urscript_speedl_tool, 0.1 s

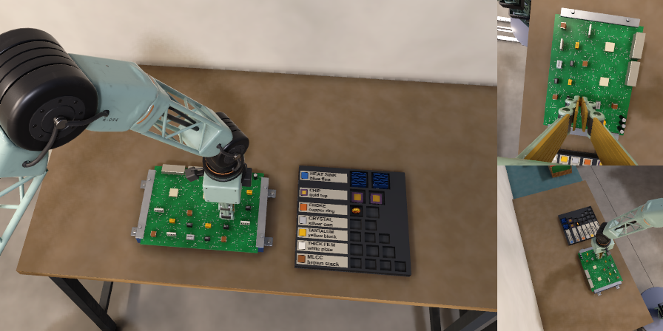R -62 1295 603, 0 100 0, 8 0 100, 6. Base. Camera 2223, -1 87 49, 100 1 0

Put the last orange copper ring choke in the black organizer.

speedl(in_tool([-0.002, 0.003, -0.069, 0.00, 0.00, 0.00]), a=5)
rq_move(255)
set_base([0.000, 0.000, 0.00])
